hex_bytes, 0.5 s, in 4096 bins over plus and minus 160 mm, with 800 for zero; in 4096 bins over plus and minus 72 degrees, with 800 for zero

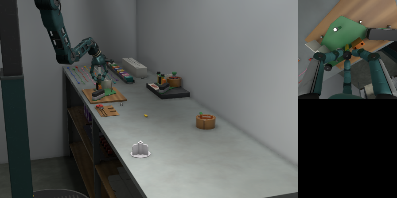R -310 628 2680, 0 100 0, -77 0 -64, 27, tips 0 -22 152, 19 11 152, -19 11 152. Base. Camera 1526, 0 27 96, 100 0 0

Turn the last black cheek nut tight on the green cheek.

7F97FA80D800800800E1B8008537FD7CE7E77FF8277E8801800800800
